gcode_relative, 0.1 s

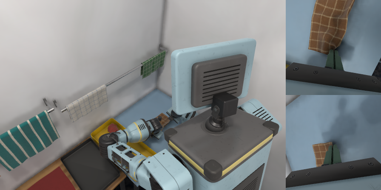R 469 -186 35, 35 -17 -92, -92 -25 -30, 2. L 420 11 33, 24 -18 -95, -92 -35 -17, 2. Base. Camera -122 456 1099, 60 -39 -70, -52 -85 2

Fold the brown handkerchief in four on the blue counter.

T1 G91 G1 X2.8 Y-0.1 Z7.4 A0.9 B-2.0 C0.2 S4.0
T2 G91 G1 X1.9 Y0.5 Z7.6 A0.6 B-1.7 C-1.0 S4.0
